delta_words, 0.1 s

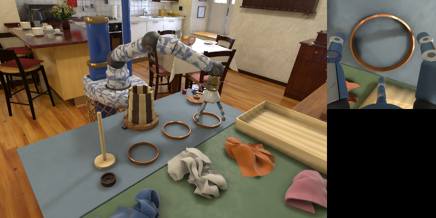R 259 557 949, 0 100 0, 79 0 61, 142, tips 0 -82 147, 71 41 147, -71 41 147. Base. Camera 598, 2 49 87, 100 -4 0

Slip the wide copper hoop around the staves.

R left 1 down 20 away 3 tipaway 0t500500500i500500500m500500500 B500500500
